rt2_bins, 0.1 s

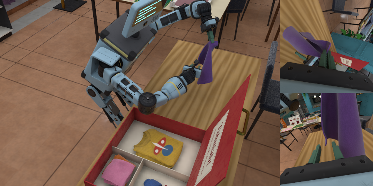R 510 123 1019, -1 97 -26, 100 1 -2, 36. L 572 171 1198, 50 -50 -71, 50 -50 71, 3. Base. Camera 793 -1297 2056, -32 67 -67, 90 44 0

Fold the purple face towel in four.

0 128 134 126 128 128 128 179 128 128 128 128 128 128 250 128 128 128
